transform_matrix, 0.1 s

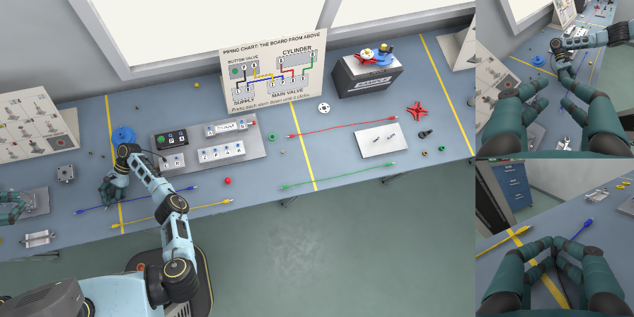R 407 49 27, -67 59 -45, 66 75 0, 0, tips 19 -9 129, 19 5 129, -19 9 130, -19 -8 130. L 401 235 289, 38 -74 -56, -89 -45 0, 18, tips 19 17 131, 19 -17 131, -19 -17 131, -19 17 131. Base. Camera 112 -403 1302, 27 -6 -96, -21 -98 0
right matrix: -0.336 0.663 -0.669 0.407 0.294 0.748 0.595 0.049 0.895 0.003 -0.446 0.027; gripper: 0.000; thumb: 0.019 -0.009 0.129; index: 0.019 0.005 0.129; middle: -0.019 0.009 0.130; ring: -0.019 -0.008 0.130
left matrix: 0.253 -0.891 0.377 0.401 -0.501 -0.454 -0.736 0.235 0.827 -0.002 -0.562 0.289; gripper: 0.018; thumb: 0.019 0.017 0.131; index: 0.019 -0.017 0.131; middle: -0.019 -0.017 0.131; ring: -0.019 0.017 0.131
base: 0.000 0.000 0.000

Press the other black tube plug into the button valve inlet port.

right matrix: -0.337 0.664 -0.668 0.407 0.295 0.748 0.595 0.049 0.894 0.003 -0.448 0.027; thumb: 0.019 -0.007 0.129; index: 0.019 0.004 0.128; middle: -0.019 0.003 0.128; ring: -0.019 -0.003 0.129
left matrix: 0.253 -0.891 0.377 0.401 -0.502 -0.454 -0.736 0.235 0.827 -0.003 -0.562 0.289; index: 0.019 -0.016 0.131
